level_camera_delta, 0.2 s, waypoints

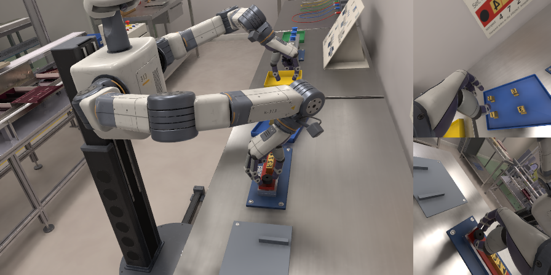R 77 553 708, -1 100 2, -99 -1 -17, 27, tips 15 26 125, 24 68 126, 6 68 126, -10 40 66, -21 39 60. L 208 451 1104, 0 100 0, -96 0 27, 22, tips 15 -21 124, 15 -73 125, 6 -43 74, -10 -40 66, -21 -39 60. Base. Camera 612, -7 51 86, 99 14 0

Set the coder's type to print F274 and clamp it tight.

R500500500499500500491t500505500i500494500m500494500r500500500l500500500 L500500500500499500499t500501500i500500499m500500500r500500499l500500499 B500500500
